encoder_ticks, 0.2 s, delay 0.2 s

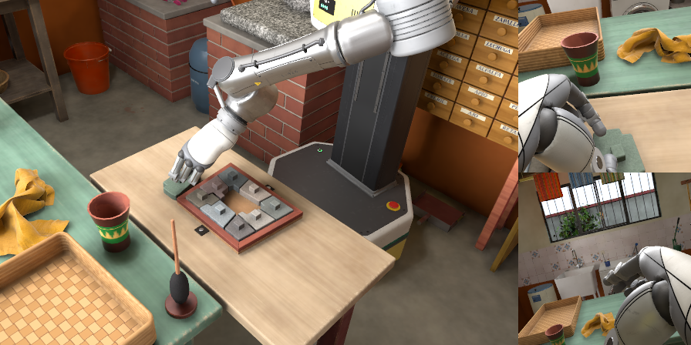R joints 41 60 -11 144 -137 68 -81, 512 -102 1009, 42 75 -51, 89 -23 39, 104, tips 9 -10 133, 25 112 135, 7 113 135, -11 113 131. L joints 90 56 -105 99 -135 43 -55, 694 161 725, 18 -41 -90, -91 -42 0, 12, tips 16 -30 122, 18 -71 124, 7 -47 80, -11 -44 72. Torso joints 541. Camera 1040 878 1365, -47 -62 -63, -81 58 4
2510,2732,1925,3686,485,2822,1124,104,9,-10,133,25,112,135,7,113,135,-11,113,131,3072,2680,859,3170,507,2535,1422,12,16,-30,122,18,-71,124,7,-47,80,-11,-44,72,541

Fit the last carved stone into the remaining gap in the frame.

2509,2732,1924,3686,484,2821,1124,104,9,-10,133,25,112,135,7,113,135,-11,113,131,3060,2655,859,3151,484,2533,1437,13,17,-30,122,18,-71,124,6,-47,81,-11,-44,72,541
